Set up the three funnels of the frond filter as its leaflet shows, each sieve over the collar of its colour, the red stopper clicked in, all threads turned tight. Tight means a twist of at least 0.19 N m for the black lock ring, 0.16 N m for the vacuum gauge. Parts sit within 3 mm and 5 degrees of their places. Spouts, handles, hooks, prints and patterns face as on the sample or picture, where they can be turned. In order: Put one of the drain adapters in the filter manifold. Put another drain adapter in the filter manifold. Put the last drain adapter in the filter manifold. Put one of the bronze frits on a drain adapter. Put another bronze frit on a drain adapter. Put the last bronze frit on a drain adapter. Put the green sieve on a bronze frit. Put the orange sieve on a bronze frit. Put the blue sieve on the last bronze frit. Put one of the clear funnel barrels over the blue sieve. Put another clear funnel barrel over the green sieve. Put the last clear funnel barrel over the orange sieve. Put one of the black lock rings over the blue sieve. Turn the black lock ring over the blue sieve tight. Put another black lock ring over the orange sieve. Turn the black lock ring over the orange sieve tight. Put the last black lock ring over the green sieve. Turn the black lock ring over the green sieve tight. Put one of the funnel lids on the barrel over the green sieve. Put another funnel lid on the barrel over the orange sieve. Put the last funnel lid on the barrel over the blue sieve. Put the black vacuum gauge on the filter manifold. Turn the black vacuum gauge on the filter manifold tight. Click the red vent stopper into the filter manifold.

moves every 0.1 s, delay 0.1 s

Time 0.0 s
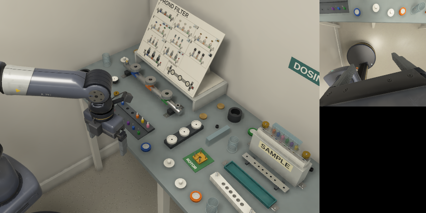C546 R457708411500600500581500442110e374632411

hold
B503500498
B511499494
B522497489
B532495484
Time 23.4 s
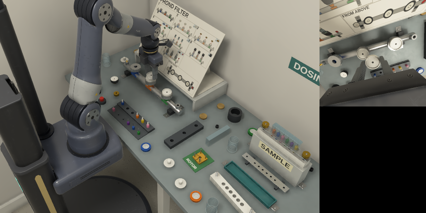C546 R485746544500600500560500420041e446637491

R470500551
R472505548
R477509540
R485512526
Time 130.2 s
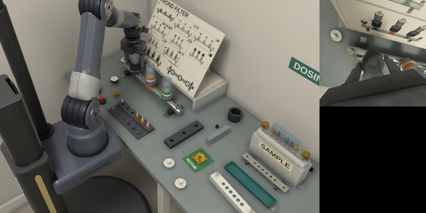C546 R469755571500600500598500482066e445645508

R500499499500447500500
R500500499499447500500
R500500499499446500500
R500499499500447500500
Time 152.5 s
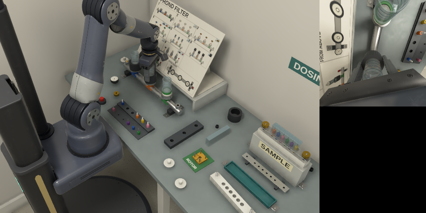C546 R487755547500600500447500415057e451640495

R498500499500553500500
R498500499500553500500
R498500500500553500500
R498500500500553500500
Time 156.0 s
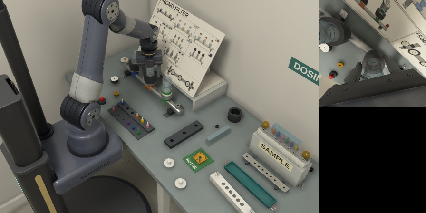C546 R487755547500600500599500517066e451640495

R500500500500447500500
R500500499500447500500
R500500499500447500500
R500499499500447500500
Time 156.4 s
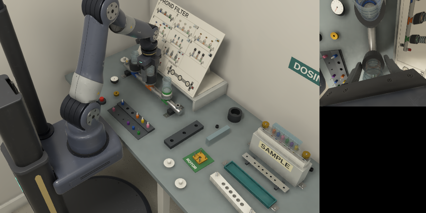C546 R487755547500600500547499588066e451640496

R500499499499447500500
R500499499500447500500
R500500499500447500500
R500499499500450500500
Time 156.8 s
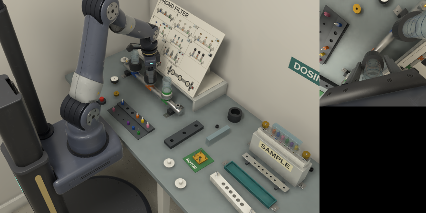C546 R487755547500600500470500595066e451640496

R500499500500468500500
R500499499500488500500
R500500499
hold
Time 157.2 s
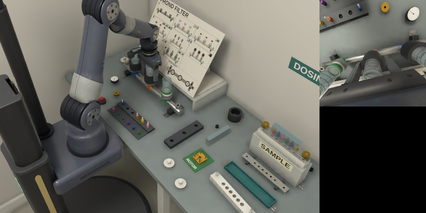C546 R487755547500600500436500577066e451640496

R500500499500501500483
R500499499500503500500
R500499499500509500500
R499499500501527500500
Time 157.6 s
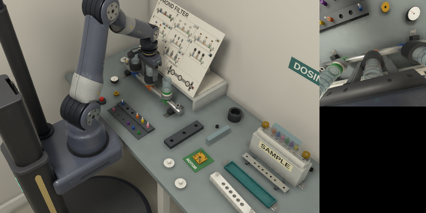C546 R487755547500600500439500579058e451640496

R499499500501545500500
R499499500500553500500
R499499499501555500500
R500499499501554500500
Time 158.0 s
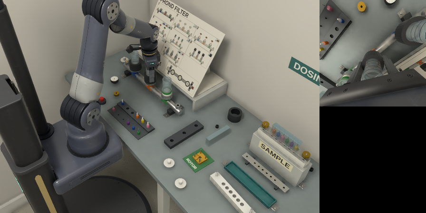C546 R487755547500600500489500599058e451640496

R500499499501555500500
R499499499501554500500
R499499499501554499500
R499499499501554499500
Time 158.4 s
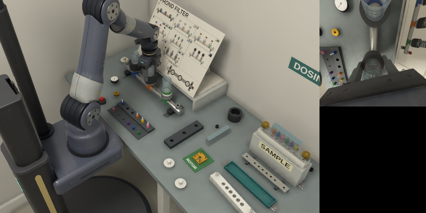C546 R487755548500600500572500569058e451640496

R499499498501554499500
R499499498501554499500
R499499498500554499500
R499499498500554499500
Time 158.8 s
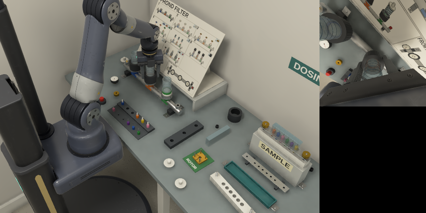C546 R487755548499600500600501505058e451640496

R498499498500555499500
R498499498500554499500
R498499498500554499500
R498499498500553499500
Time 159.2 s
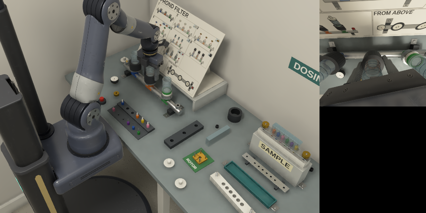C546 R487755548500600501564501423058e451640496

R498499498500554500500
R498499499499555500500
R498499499499555500500
R497499499500554500500
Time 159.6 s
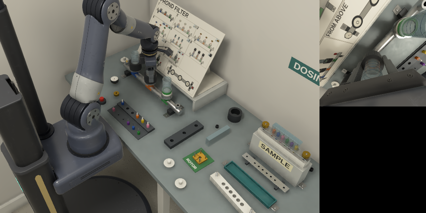C546 R487755547500600501488501401058e451640496

R497499499500553500500
R498499499500554500500
R498499499500554500500
R498499500500554500500
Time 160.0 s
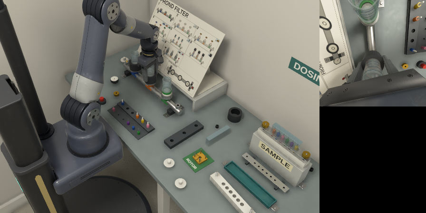C546 R487755547500600500420500440058e451640496

R498499500500554500500
R498499500500555500500
R498499500501551500500
R498499500501531500500
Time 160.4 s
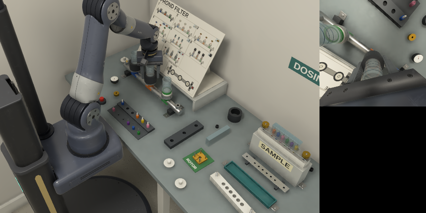C546 R487756547500600500401500517058e451640496

R499499500500511500500
hold
hold
R499499500500494500510
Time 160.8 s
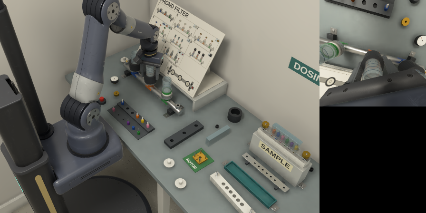C546 R487756547500600500406500535058e451640496

R499499500500485500508
R499499500500469500500
R500499499500454500500
R500499499500448500500
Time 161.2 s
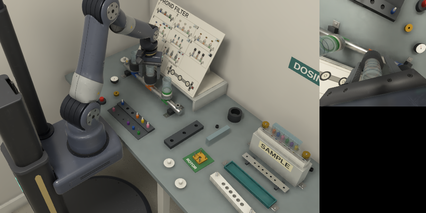C546 R487755548500600500401500511066e451640496

R500499499500447500500
R500500499500446500500
R500500499500446500500
R500499499500447501500
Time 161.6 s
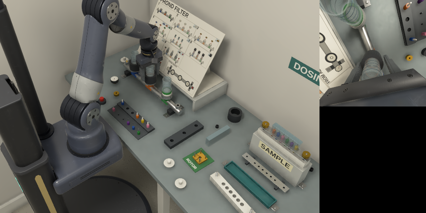C546 R487755547501600500423501437066e451640496

R500499499500447501500
R500500499500446500500
R500500499500446500500
R500499500500446500500
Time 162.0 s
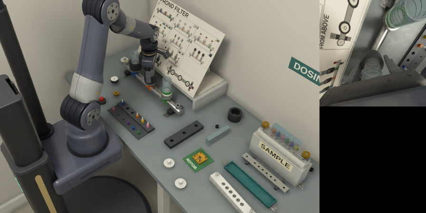C546 R487755547500600500492500400066e451640496

R500499500500446500500
R499499499500447500500
R500500499500446500500
R500500499500447500500
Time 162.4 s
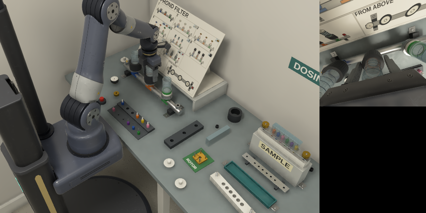C546 R487755548500600500567500426066e451640496

R500499499500447500500
R500499499500447500500
R500499499500445500500
R500500499500447500500
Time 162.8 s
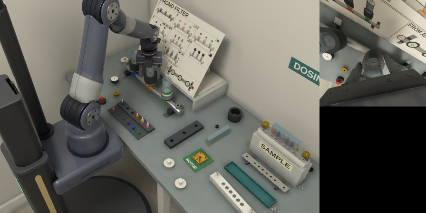C546 R487755547500600500600500497066e451640496

R500500499500447500500
R500499499500447500500
R500499499500446500500
R500499499500446500500
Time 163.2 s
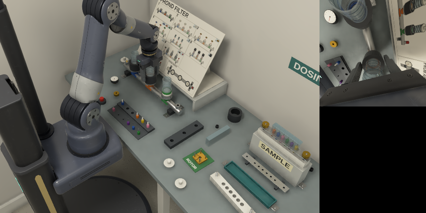C546 R487755547500600500572500570066e451640496

R500500499500446500500
R500500499500447500500
R500500499500446500500
R500499499500446500500
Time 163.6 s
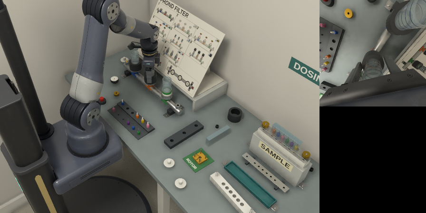C546 R487755547500600500499500600066e451640496

R500499500500450500500
R500499500500469500500
hold
hold
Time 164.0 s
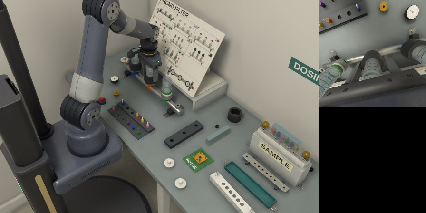C546 R487755548500600500437500577066e451640496

hold
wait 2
R499500498
hold
hold
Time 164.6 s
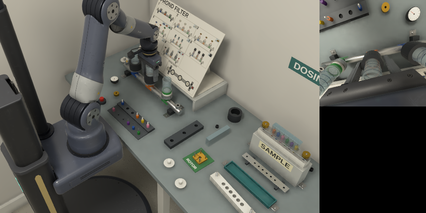C546 R487756547500600500436500577066e451640496

hold
R500499500501503500484
R500499499501509500500
R500499499500526500500
R499499499500544500500
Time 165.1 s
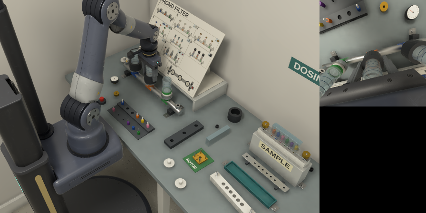C546 R487755547500600501441500581057e451640496

R499499499500553500500
R499499499500555500500
R499499499500553500500
R499499499500554500500
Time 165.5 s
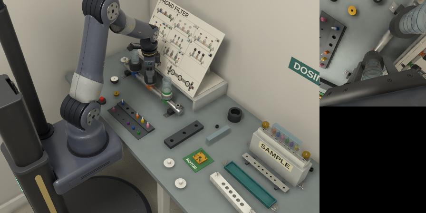C546 R487755548500600500509500600057e451640496

R499499498500554500500
R499499498500554500500
R499499498500554500500
R499499498500555500500
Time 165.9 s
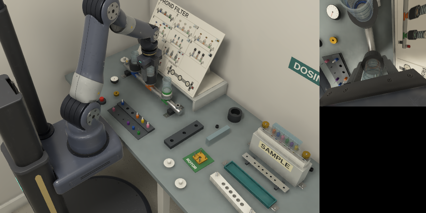C546 R487756548500600500584500554057e451641496

R498499497500555500500
R498499497500554500500
R498499497500554499500
R498499497500554499500
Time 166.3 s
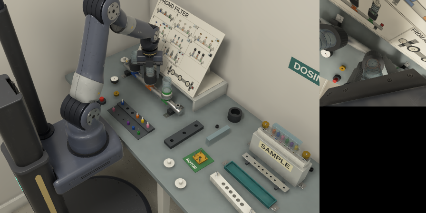C546 R487756548500600500599500485057e451641496

R497499497500555500500
R497499497500555500500
R497499498500554500500
R497499498500554500500
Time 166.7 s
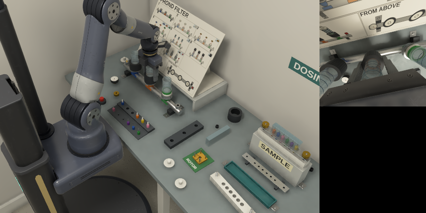C546 R487756548500600501548501412057e451641496

R497499498500554500500
R497499498500554500500
R497499498500555500500
R497499499500555500500
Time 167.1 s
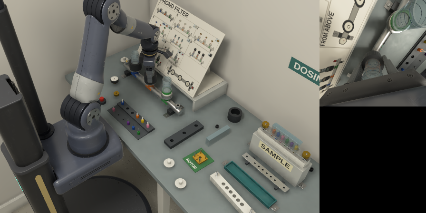C546 R487756547500600500469500405057e451640496

R497499499500554500500
R497499499500554500500
R497499500500554500500
R497499500500554500500
